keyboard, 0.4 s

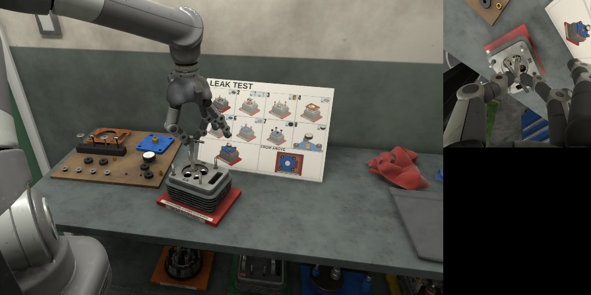R -84 421 754, 1 100 0, 86 -1 52, 5, tips 0 -15 174, 30 95 177, 0 13 175, -30 99 175. Base. Camera 622, 0 52 86, 100 0 0

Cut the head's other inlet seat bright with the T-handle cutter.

> e51 x5
